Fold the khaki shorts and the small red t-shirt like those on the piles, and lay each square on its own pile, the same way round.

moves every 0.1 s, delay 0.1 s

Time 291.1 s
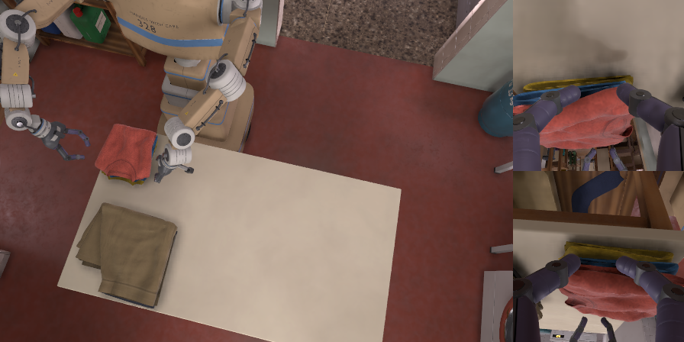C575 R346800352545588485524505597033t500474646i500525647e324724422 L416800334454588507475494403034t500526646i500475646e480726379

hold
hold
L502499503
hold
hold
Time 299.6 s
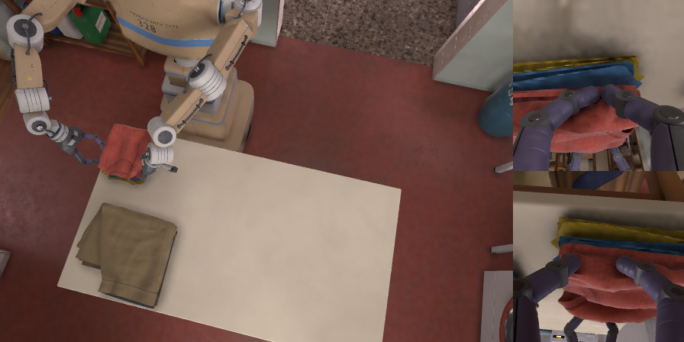C575 R359802348544588484525505597033t500474646i500525647e330726418 L401804336453588507476495403000t500510643i500493643e465733383

L495496504t500501501i500497502
R502499502 L496496504t500502501i500497502
L498497504
Lt500501501i500498501
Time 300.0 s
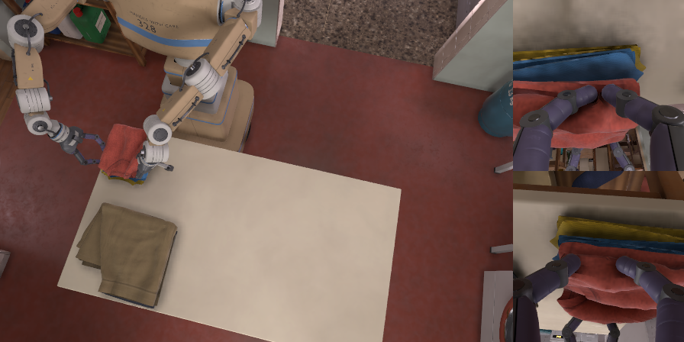C575 R360802348544588484525505597033t500474646i500525647e330726418 L397803337453588507476495403005t500512645i500490645e461733385

hold
R501498502
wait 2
L504499503
R500499503 L506499502t500503501i500496501
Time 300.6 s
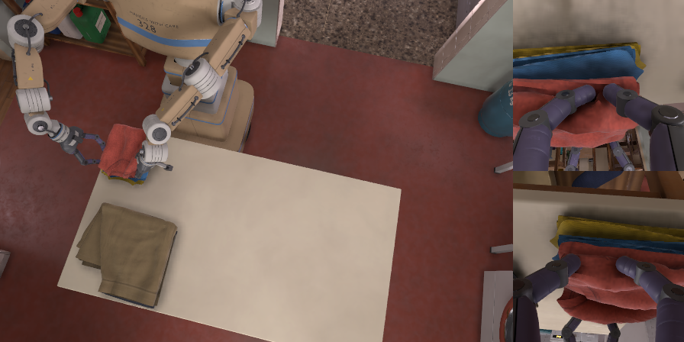C575 R360802348544588484525505597033t500474646i500525647e330726418 L397803337453588507476495403007t500513646i500489646e462733385

R499499503 L508499501t500507501i500492501
R498498503 L509499501t500510500i500489501
R498498503 L509499501
R498498503 L509499501500501500500
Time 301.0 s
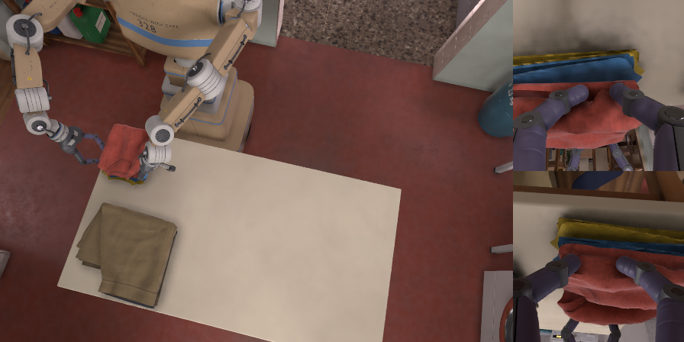C575 R359802349544588484525505597033t500474646i500525647e329726419 L400803336453588507476495403026t500522646i500480647e464732383

R497498503 L510499501
R496498503 L510498502
R496498503 L510498502
R496498503 L510499501
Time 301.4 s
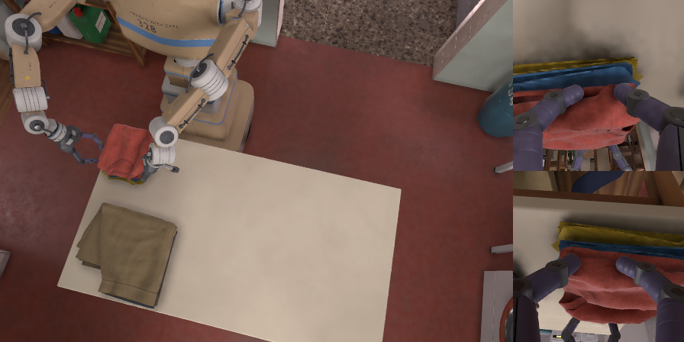C575 R357802349544588484525505597033t500474646i500525647e328726419 L404803336453588507475495403029t500523646i500478647e468731382

R496499503 L509498501
R495499503 L509498501
R495498504 L509498501
R495498504 L510498501
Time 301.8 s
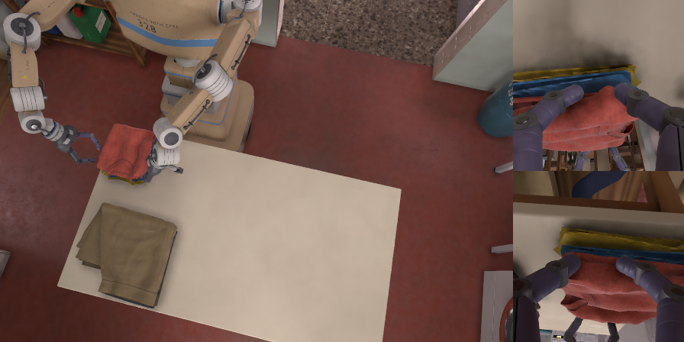C575 R354802350544588484525505597033t500474646i500525647e327726420 L407803335453588507475495403029t500523646i500478647e471730381

R495498504 L510497501
R494498503 L509497501
R493498504 L509497501
R493498504 L509498501
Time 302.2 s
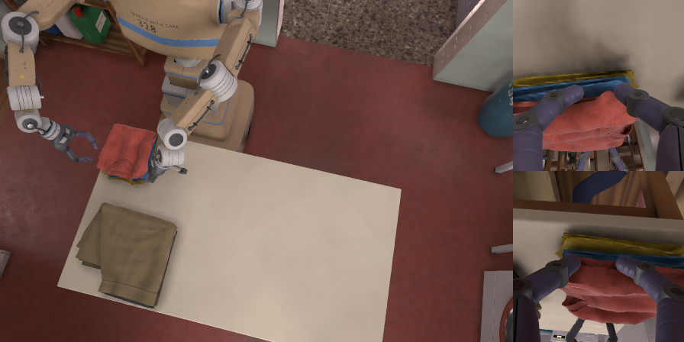C575 R352802350544588484525506597033t500474646i500525647e326726421 L410802334453588507475495403029t500523646i500478647e474729380

R495498504 L507498501
R496499503 L506498502
L504498502
hold
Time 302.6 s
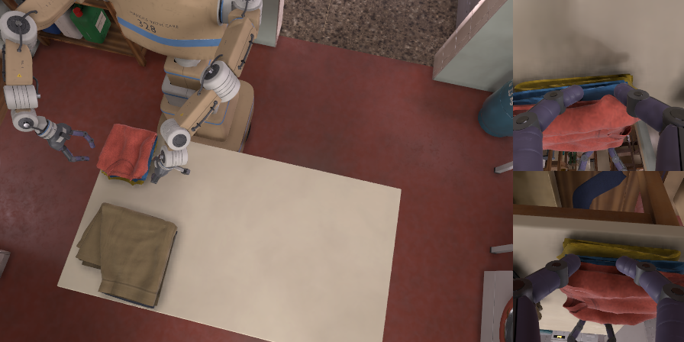C575 R349802351544588484525505597033t500474646i500525647e325726421 L412802334453588507475495403029t500523646i500478647e476729380

hold
hold
R499493503t500488500i500512500 L503494503t500512500i500488500
R498488505500500502500t500476500i500524500 L506488503499500499500t500524500i500476500
R496482507500500503500t500467500i500534500 L508482504498500498500t500533500i500466500
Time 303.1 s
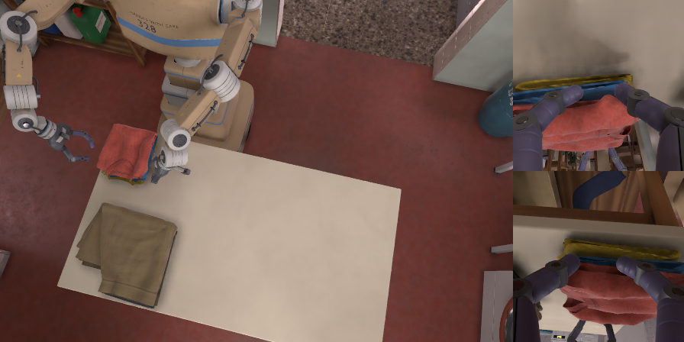C575 R349801351544588484525505597038t500472646i500527647e325725421 L412802334453588507475495403034t500526646i500476647e476728380

R495479507500500503500t500464500i500538500 L510479505498499497500t500536500i500462499
R495479508500500503500t500473499i500528499 L511478505498499497500t500528500i500470499
R495480509500500504500t500486499 L510479506498500497500i500481499
R495480510500500504500 L510480507499500497500t500506499i500492499
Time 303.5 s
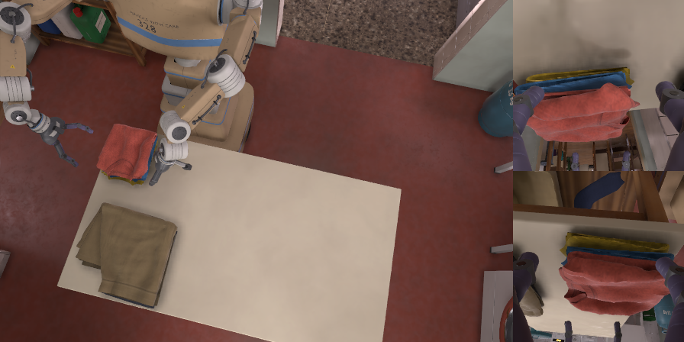C575 R346792354540590483525507597126t500427646i500571647e323717425 L417792335457590504476492403124t500571647i500430647e481719380

R496481510500500503500t500499500 L510481507499500497500t500502500
R498483510500500503500 L510482507498500497500
R498484511500500503500 L511484508498500497500
R498484512500500503500e499486507 L511484509499500498500
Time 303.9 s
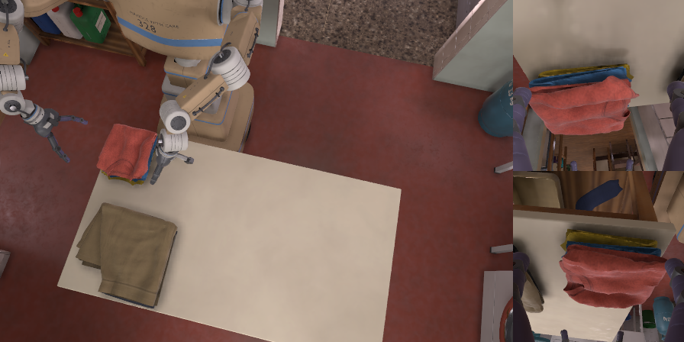C575 R344785357535592483524508597126t500425646i500573647e321711429 L421785337461592501475491404126t500575646i500426646e485712382

R499485512500500503500t500501500e499486508 L510485510499499498500
R499485513499500503500 L510485510498499498500
R499486514 L511486511498500498500
R500486514500500502500 L511486512499500498500
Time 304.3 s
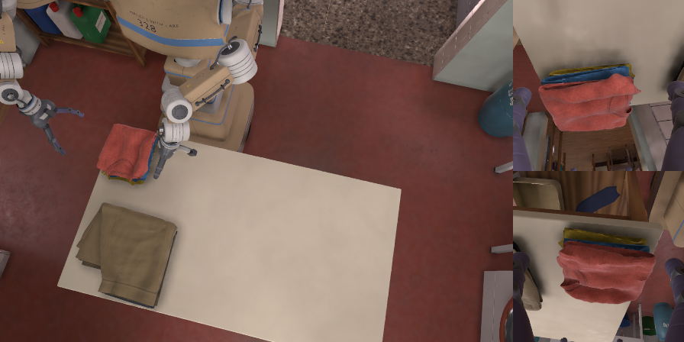C575 R343779362531593482524511596126t500426646i500573647e318705434 L425779340464593498476489404126t500575646i500426646e491707384

R500486515500500503500 L511487513499500498500
R500486516500501503500 L512487514499500498500
R500486517500501503500 L512487515499500498500
R501487517499500502500 L512487516498500498500
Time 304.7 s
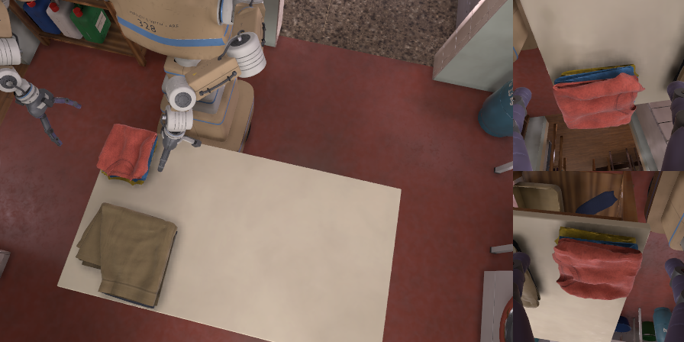C575 R343773368527594481525512596126t500426646i500573647e316700439 L430773345466594496476488404126t500575646i500426646e497702386

R501488518499500502500 L512487516498500497500
R502489520500500503500 L512488518499500497500
R502489520500500503500 L512489518499499498500
R502489520500500502500 L512490519499500498500
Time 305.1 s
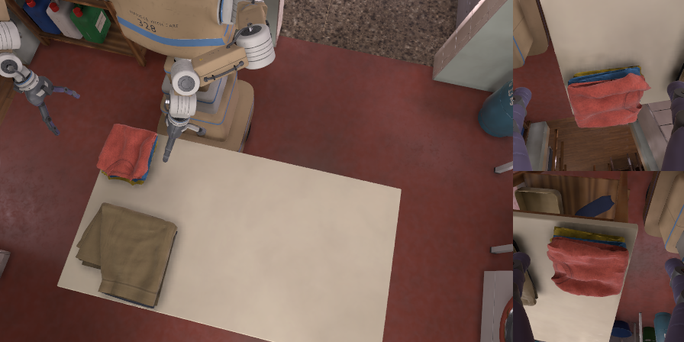C575 R343768376523595480524514596126t500426646i500573647e313697446 L435768352470595493476486404126t500575646i500426646e504698389

R503489521500500502500 L512490520499500498500
R503490522500500503500 L513491521499500498500e512491509
R504491522500500503500 L513491521499500498500
R504492523500500502500 L513492522499500498500
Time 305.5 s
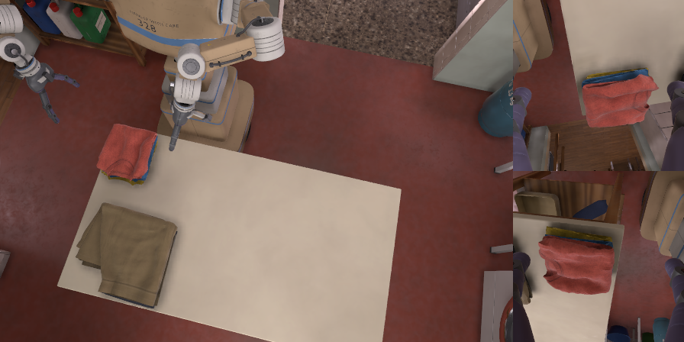C575 R344765384520596479524515596126t500426646i500573647e311695451 L440765359472596491476484404126t500575646i500426646e509695392

R504493523500500502500 L512493522499500498500
R504494520500500502500 L510495519499500498500
R503495515500500502500 L508496515
R502497508 L504497508500500499500
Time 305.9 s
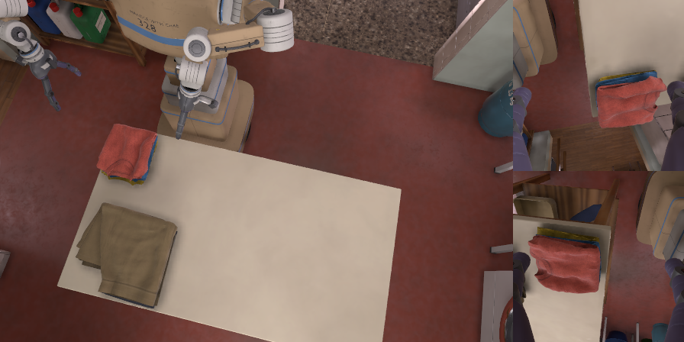C575 R346762393517596479524517596126t500426646i500573647e308694457 L445763368475596489476482405126t500575646i500426646e514693396

hold
hold
L501499501
hold
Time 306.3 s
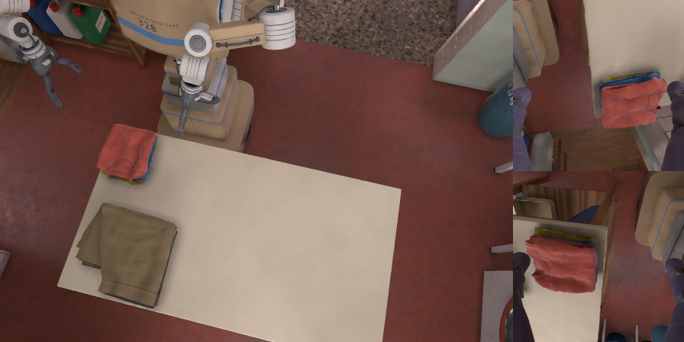C575 R346762394516596479524517596126t500426646i500573647e308693458 L446762369475596489476483405126t500575646i500426646e515692396

hold
L500499501
L499499500
hold
R501499501
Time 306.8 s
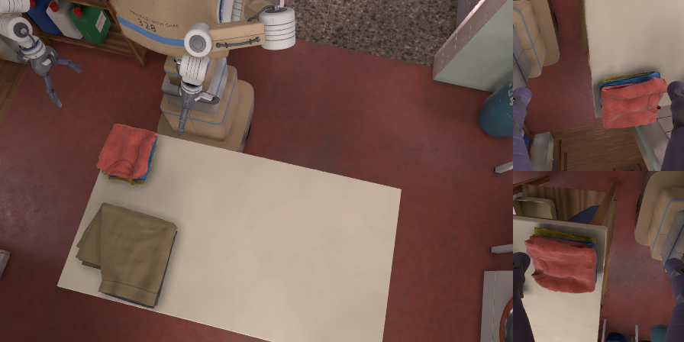C575 R346762394516596479524517596126t500426646i500573647e308693458 L446762369475596489476483405126t500575646i500426646e515692396

hold
hold
R501498501
hold
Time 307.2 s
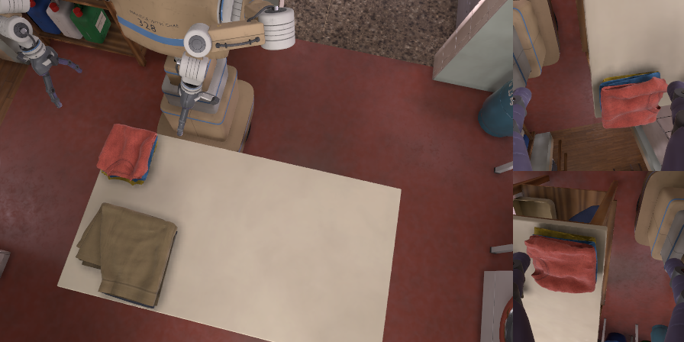C575 R346762394516596479524517596126t500426646i500573647e308693458 L446762369475596489476483405126t500575646i500426646e515692396

hold
hold
hold
hold
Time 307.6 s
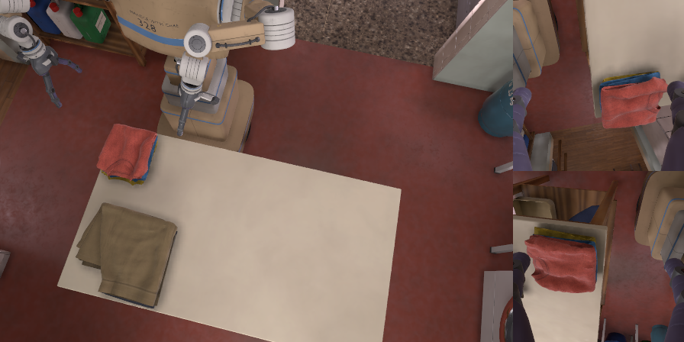C575 R346762394516596479524517596126t500426646i500573647e308693458 L446762369475596489476483405126t500575646i500426646e515692396

done
